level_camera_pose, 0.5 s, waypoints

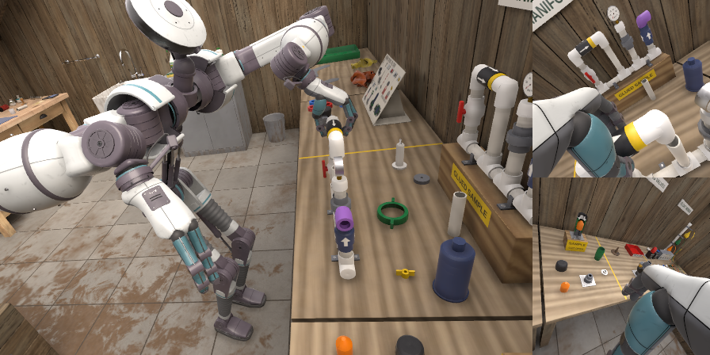R -221 420 437, 1 100 0, 61 0 -79, 119, tips 21 -14 152, 30 130 154, 6 130 155. L 141 431 927, 0 100 0, -99 0 12, 44, tips 21 -25 153, 33 -90 154, 9 -90 154. Base. Camera 757, -9 52 85, 98 18 0
R445605359501600500561500421119t500500500i500500500m500500500 L535608482500600500401500512044t500500500i500500500m500500500 B500500500

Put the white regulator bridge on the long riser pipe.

R445605359501600500561499421119 L534610481500600500401500512030t501484497i499508499m499507498
